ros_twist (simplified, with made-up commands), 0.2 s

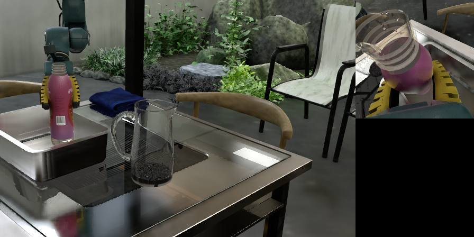R 284 -246 178, 67 -40 -63, -52 -86 0, 61. Camera 1356 -920 605, -64 68 -34, 72 70 4

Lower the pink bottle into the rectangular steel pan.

twist: {linear: {x: -0.016, y: -0.039, z: -0.127}, angular: {x: 0.01, y: -0.01, z: -0.09}}
gripper: {position: 0.058}
